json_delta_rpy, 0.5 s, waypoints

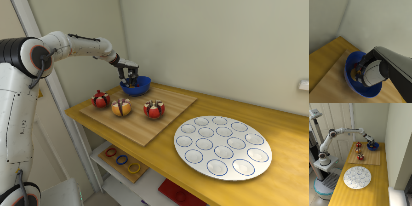R 607 551 79, 8 2 -100, 94 34 8, 8, tips 22 52 176, 34 81 177, 9 81 178, -15 60 80, -31 59 72. Base. Camera 282 -365 452, 41 77 -48, 86 -51 -9

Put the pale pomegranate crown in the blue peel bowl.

{"arm": {"position": {"x": -0.2, "y": 0.1, "z": -18.1}, "rotation": {"roll": 0.2, "pitch": -0.2, "yaw": 0.0}, "thumb": {"thumb_x": 0.0, "thumb_y": -1.1, "thumb_z": 0.0}, "index": {"index_x": 0.0, "index_y": 1.0, "index_z": 0.0}, "middle": {"middle_x": 0.0, "middle_y": 1.0, "middle_z": 0.0}, "ring": {"ring_x": 0.0, "ring_y": -0.8, "ring_z": -0.1}, "little": {"little_x": 0.6, "little_y": -0.1, "little_z": -0.1}}, "base": {"forward": 0.2, "left": 0.2, "turn_left": 0.0}}
